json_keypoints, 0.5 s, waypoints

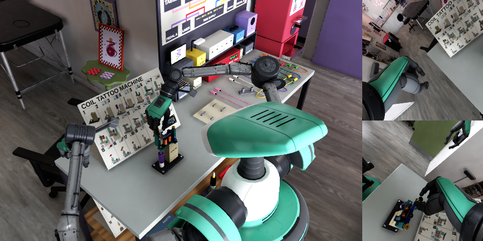R 465 -72 1109, -2 4 -100, -2 100 4, 10, tips 13 29 124, 18 64 125, 7 45 72, -10 41 65, -21 40 57. L 471 258 1200, 0 0 -100, -98 17 0, 10, tips 15 -29 124, 15 -64 126, 7 -44 74, -10 -40 66, -21 -39 59. Base. Camera -223 566 1950, 51 -56 -65, -74 -67 0
{"right": {"points": [466.6, -76.0, 1228.7, 465.0, -86.8, 1108.2, 464.3, -56.4, 1109.3], "thumb": [13.4, 28.9, 124.0], "index": [18.0, 63.7, 125.5], "middle": [6.7, 44.9, 72.1], "ring": [-9.7, 40.8, 64.5], "little": [-21.2, 39.8, 57.0]}, "left": {"points": [471.0, 257.8, 1320.0, 456.1, 260.8, 1200.0, 485.3, 255.6, 1199.9], "thumb": [15.2, -29.4, 124.3], "index": [15.0, -64.2, 125.7], "middle": [6.6, -43.7, 74.2], "ring": [-10.0, -39.7, 65.8], "little": [-21.1, -39.1, 59.5]}, "base": [0.0, 0.0, 0.000]}

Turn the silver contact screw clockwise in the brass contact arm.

{"right": {"points": [466.8, -76.1, 1228.7, 465.1, -81.7, 1108.4, 464.6, -61.7, 1109.2], "thumb": [8.3, 42.7, 123.1], "index": [24.3, 49.5, 123.7], "middle": [6.6, 44.8, 71.2], "ring": [-9.7, 40.8, 64.7], "little": [-21.0, 39.9, 57.0]}, "left": {"points": [471.0, 257.6, 1320.0, 456.4, 260.6, 1200.0, 485.1, 255.5, 1199.9], "thumb": [15.5, -29.5, 124.3], "index": [14.9, -63.9, 125.8], "middle": [5.7, -43.0, 74.1], "ring": [-10.0, -40.4, 66.1], "little": [-20.8, -39.1, 59.6]}, "base": [0.2, 0.0, 0.000]}
